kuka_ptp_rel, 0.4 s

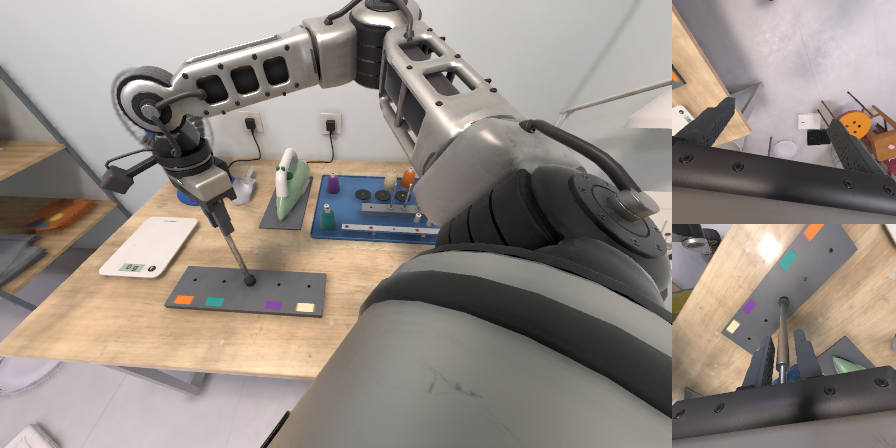R joints 111 39 -110 102 -75 80 -32, 440 -156 226, 0 0 -100, 100 3 0, 24. L joints -18 128 30 93 126 -94 20, 400 367 396, 0 0 -100, 0 100 0, 110. Torso joints 444. Base. Head -51 45. Camera 91 -63 520, 44 -55 -71, -78 -63 0

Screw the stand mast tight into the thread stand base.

R: PTP_REL {A1 -2.80, A2 0.68, A3 3.54, A4 0.18, A5 -2.14, A6 2.13, A7 -46.90}
L: PTP_REL {A1 -0.05, A2 -0.07, A3 -0.05, A4 0.11, A5 -0.08, A6 0.12, A7 0.03}
SET_torso({t1 1.0})
